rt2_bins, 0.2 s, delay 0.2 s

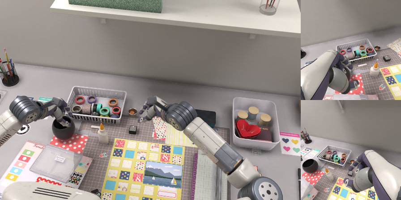R 610 -171 257, 8 62 -78, 100 -9 2, 12, tips 15 27 124, 15 65 125, 6 43 74, -10 40 66, -21 39 59. L 645 105 198, -1 -43 -90, -100 1 1, 20, tips 15 -22 124, 16 -71 125, 6 -44 73, -10 -40 66, -21 -39 59. Base. Camera -163 -168 1170, 68 -3 -73, -2 -100 2

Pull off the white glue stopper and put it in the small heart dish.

0 138 140 115 155 126 124 246 128 126 128 127 130 128 128 127 129 128 128 129 128 127 128 136 116 116 110 128 129 177 128 128 128 128 128 128 128 128 128 128 128 128 128 128 128 128 128 128
